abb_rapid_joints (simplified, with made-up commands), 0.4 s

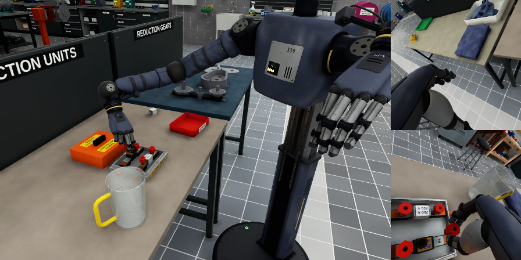R joints 45 41 -38 61 89 -85 -86, 560 -316 103, 0 -1 -100, 2 100 -1, 20, tips 14 29 124, 24 63 126, 7 65 125, -10 43 56, -22 41 51. L joints 49 75 -11 122 78 -100 34, 439 370 446, 0 0 -100, -100 0 0, 96, tips 15 12 123, 21 -106 124, 4 -106 125, -13 -107 122, -28 -104 102. Torso joints 896. Base. Camera 864 549 659, -51 -71 -48, -82 58 2
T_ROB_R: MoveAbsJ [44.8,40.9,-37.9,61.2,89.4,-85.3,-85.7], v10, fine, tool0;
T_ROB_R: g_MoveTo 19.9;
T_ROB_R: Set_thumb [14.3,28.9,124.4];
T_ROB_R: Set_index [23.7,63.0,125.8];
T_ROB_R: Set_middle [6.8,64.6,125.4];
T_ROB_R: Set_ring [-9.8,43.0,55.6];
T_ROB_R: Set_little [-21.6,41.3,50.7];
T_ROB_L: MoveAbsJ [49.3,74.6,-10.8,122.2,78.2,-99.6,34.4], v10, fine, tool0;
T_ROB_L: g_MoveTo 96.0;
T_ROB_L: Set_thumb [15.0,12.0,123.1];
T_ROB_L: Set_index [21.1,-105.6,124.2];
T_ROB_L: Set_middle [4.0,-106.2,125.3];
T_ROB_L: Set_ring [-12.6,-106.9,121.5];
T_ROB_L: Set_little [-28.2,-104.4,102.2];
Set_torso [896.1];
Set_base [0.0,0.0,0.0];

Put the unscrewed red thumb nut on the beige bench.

T_ROB_R: MoveAbsJ [23.7,47.9,-30.7,98.0,70.3,-62.4,-30.3], v400, fine, tool0;
T_ROB_R: g_MoveTo 5.3;
T_ROB_R: Set_thumb [16.0,46.8,119.0];
T_ROB_R: Set_index [22.0,52.8,122.7];
T_ROB_R: Set_middle [6.3,55.9,122.1];
T_ROB_R: Set_ring [-10.0,43.3,55.4];
T_ROB_R: Set_little [-21.2,41.3,50.7];
T_ROB_L: MoveAbsJ [49.2,74.6,-10.8,122.3,78.2,-99.5,34.4], v10, fine, tool0;
